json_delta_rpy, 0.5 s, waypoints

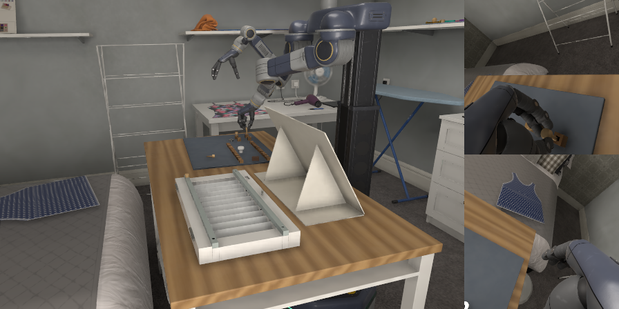R 398 -382 327, 0 0 -100, 100 0 0, 96, tips 15 -12 123, 21 106 124, 4 106 125, -13 107 122, -28 104 102. L 298 -375 66, 0 0 -100, -82 57 0, 6, tips 15 -36 124, 24 -58 126, 6 -57 125, -10 -40 63, -21 -39 57. Base. Camera 531 1354 490, -8 -95 -31, -100 9 -2

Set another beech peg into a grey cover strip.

{"right": {"position": {"x": 0.3, "y": 0.6, "z": 0.1}}, "left": {"position": {"x": 54.6, "y": 105.7, "z": 39.3}, "rotation": {"roll": 0.3, "pitch": 0.2, "yaw": 9.9}, "grip": 0.00, "thumb": {"thumb_x": 1.9, "thumb_y": -12.4, "thumb_z": -4.0}, "index": {"index_x": -2.0, "index_y": 8.8, "index_z": -3.1}, "middle": {"middle_x": 0.0, "middle_y": 3.1, "middle_z": -1.5}, "ring": {"ring_x": 0.1, "ring_y": -0.4, "ring_z": -5.2}, "little": {"little_x": 0.2, "little_y": 0.0, "little_z": -3.3}}, "base": {"forward": 0.0, "left": -0.1, "turn_left": 0.0}}
